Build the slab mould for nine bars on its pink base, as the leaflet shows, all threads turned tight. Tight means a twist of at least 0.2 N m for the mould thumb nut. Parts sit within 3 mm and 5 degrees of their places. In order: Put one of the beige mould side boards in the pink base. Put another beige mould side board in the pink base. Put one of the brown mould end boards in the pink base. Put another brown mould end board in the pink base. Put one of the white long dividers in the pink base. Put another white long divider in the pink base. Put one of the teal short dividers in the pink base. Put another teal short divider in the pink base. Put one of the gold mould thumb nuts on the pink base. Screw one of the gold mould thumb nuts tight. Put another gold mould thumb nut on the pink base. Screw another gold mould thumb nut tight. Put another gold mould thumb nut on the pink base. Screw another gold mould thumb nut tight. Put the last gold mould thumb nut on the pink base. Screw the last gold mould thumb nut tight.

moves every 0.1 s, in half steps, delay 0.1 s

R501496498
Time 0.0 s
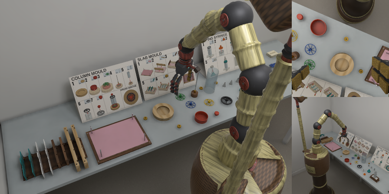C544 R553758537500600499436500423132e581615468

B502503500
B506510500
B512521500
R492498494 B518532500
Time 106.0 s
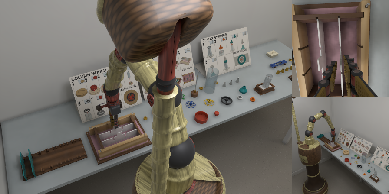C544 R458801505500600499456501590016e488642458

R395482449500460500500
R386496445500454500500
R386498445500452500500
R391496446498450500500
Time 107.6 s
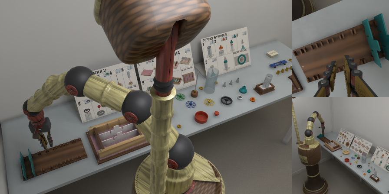C544 R370795465501600500401501483016e444659431

R403498453499464502500
R428510465499476502500
R454520478
R483518490
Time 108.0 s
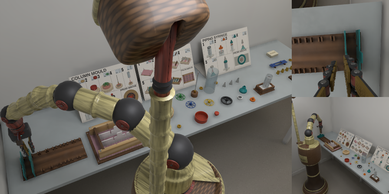C544 R350796456502600500409502459016e435670426

hold
hold
R504494501500500502500
hold
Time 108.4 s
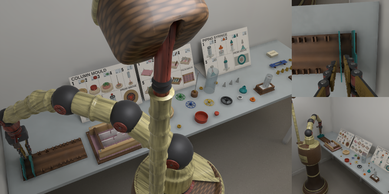C544 R348799454501600500409501458016e433674425

R500508502
R500530502
R503548503498498500500
R502554501
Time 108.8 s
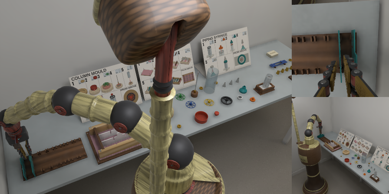C544 R347801455501600500409501458016e432676425

R502538501
R504516499
hold
hold
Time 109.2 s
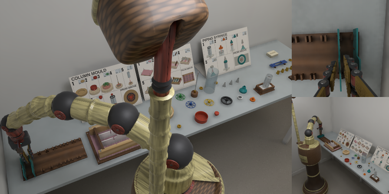C544 R347810455501600499410500457016e431682426

hold
hold
hold
R504496501
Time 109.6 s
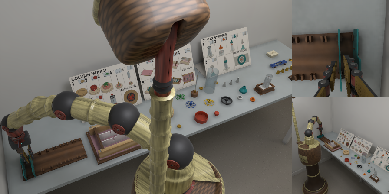C544 R347810455501600499410500457016e431682426

R505496503
hold
hold
hold
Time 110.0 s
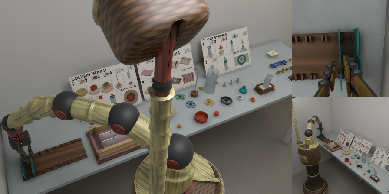C544 R347810455501600499410500457016e431682427

R504496499500500500484
hold
hold
hold
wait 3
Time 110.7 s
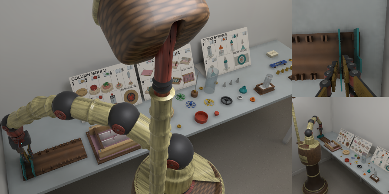C544 R347810455501600499410500457008e431682427

hold
hold
hold
R504492501
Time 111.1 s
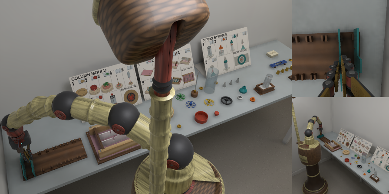C544 R347810455501600499410500457003e431682427

R504472501
R502444501
R502408500
R506384501
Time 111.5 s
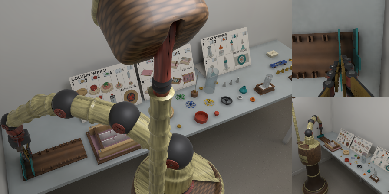C544 R347806456500600499410500457003e432679426

R529380510
R554392522
R591432536
R616470549
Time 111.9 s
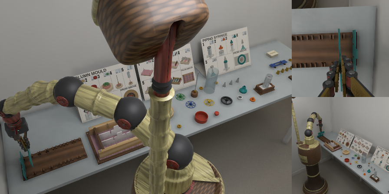C544 R352784457500600500410500457003e439661426

R634498553500502498500
R632498555
R634496553
R633496551
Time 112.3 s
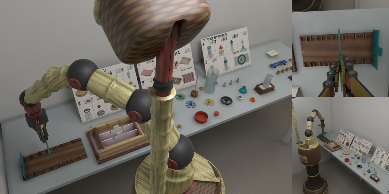C544 R376781467499600499409499458003e452647430

R633498551
R632498553
R632498553
R632496553
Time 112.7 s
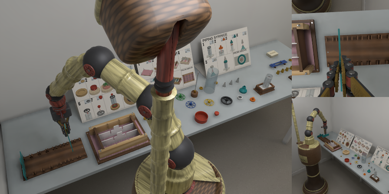C544 R402781477499600499409499458003e466638436

R632498553
R632498553
R632498553
R629500552
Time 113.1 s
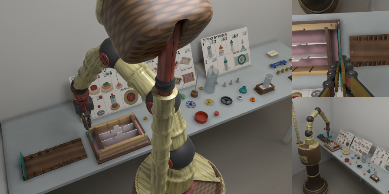C544 R428781488499600499409499458003e479632441

R613516545
R591536536
R554550520
R520548508
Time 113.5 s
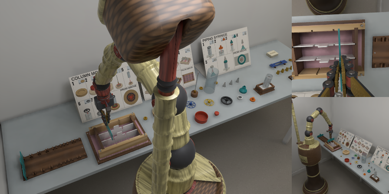C544 R450785497499600499409499458003e489631447

R501530498
R499510496
hold
hold
